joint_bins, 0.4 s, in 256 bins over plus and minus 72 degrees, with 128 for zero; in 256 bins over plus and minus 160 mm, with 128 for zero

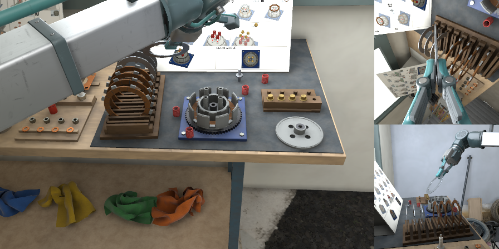R joints 46 94 115 124 43 -84 29, 672 -416 210, 59 36 -72, -74 -12 -66, 1. Torso joints 640. Base. Camera -12 -528 581, 74 10 -66, 9 -99 -5

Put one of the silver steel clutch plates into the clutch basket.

141 116 131 131 156 134 96 1 128 128 128 128
